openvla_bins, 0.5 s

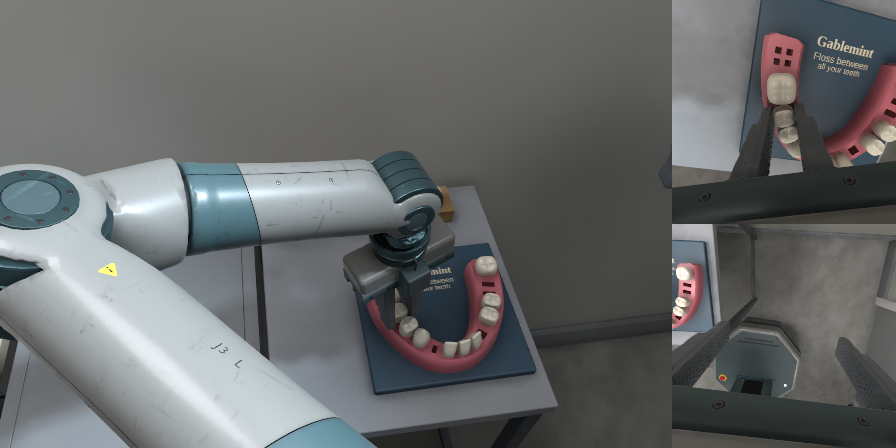R 453 -59 664, 0 63 78, 100 -3 2, 128. L 87 123 801, 8 59 80, 88 -43 22, 25. Camera 1506, 0 -62 -78

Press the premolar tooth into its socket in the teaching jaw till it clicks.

128 128 128 128 128 128 255 128 130 131 128 127 129 30
